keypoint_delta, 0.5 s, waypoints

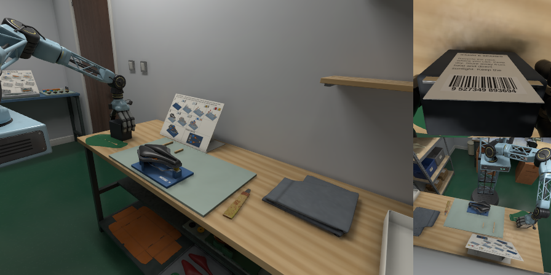R -525 436 1280, 0 100 -1, 84 0 -55, 132, tips 0 -80 176, 30 76 178, 0 76 178, -30 72 178. Base. Camera 514, 1 36 93, 100 -4 0

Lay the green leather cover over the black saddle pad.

R501500499512499492486499509t500507500i500491500m500491500r500495500 B500500500
